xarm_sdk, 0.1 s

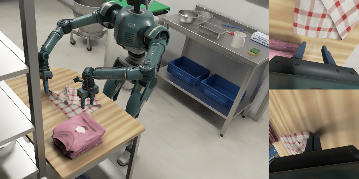R 588 -131 829, 17 47 -87, -6 -87 -48, 2. L 510 177 890, -1 0 -100, -100 0 1, 50. Base. Camera 1255 1126 1892, -62 -52 -58, -71 69 14
right.set_servo_cartesian([588.5, -131.4, 829.5, -150.9, -6.9, -7.5])
right.set_gripper_position(18)
left.set_servo_cartesian([509.5, 177.0, 890.1, 179.4, -0.1, -90.1])
left.set_gripper_position(385)
base.move(0.0, 0.0, 0.0)

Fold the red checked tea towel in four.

right.set_servo_cartesian([589.0, -133.4, 827.9, -150.5, -6.9, -7.6])
right.set_gripper_position(0)
left.set_servo_cartesian([510.1, 175.9, 889.0, 179.6, -0.1, -90.1])
